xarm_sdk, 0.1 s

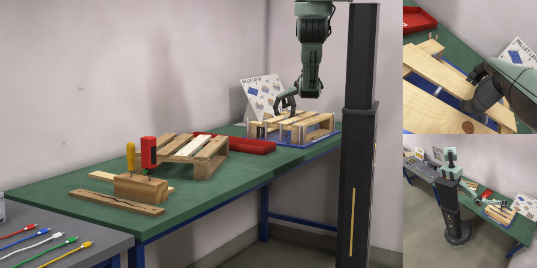R 313 -651 959, 0 0 -100, 97 -26 0, 52, tips 19 18 149, 31 90 150, 9 90 150, -13 52 67. Base. Camera -289 2297 1496, 33 -92 -21, -94 -34 0
arm.set_servo_cartesian([313.1, -650.6, 958.8, 179.7, 0.0, 74.9])
arm.set_gripper_position(386)
arm.move_thumb(19.3, 18.5, 148.8)
arm.move_index(31.2, 89.9, 150.0)
arm.move_middle(8.9, 89.9, 150.0)
arm.move_ring(-13.4, 52.0, 67.0)
base.move(0.0, 0.0, 0.0)

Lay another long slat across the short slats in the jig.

arm.set_servo_cartesian([312.8, -650.6, 958.2, 179.7, 0.0, 74.8])
arm.set_gripper_position(418)
arm.move_thumb(19.4, 15.7, 148.6)
arm.move_index(30.9, 93.4, 150.0)
arm.move_middle(8.9, 93.6, 149.9)
arm.move_ring(-13.3, 51.2, 67.4)
base.move(0.2, 0.0, 0.0)
